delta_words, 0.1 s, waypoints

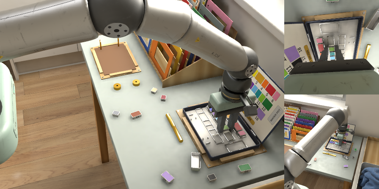R 235 701 641, 0 100 0, -95 0 -31, 22. Base. Camera 726, 0 67 74, 100 0 0

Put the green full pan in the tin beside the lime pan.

R up 25 near 5 ccw 4 B500500500
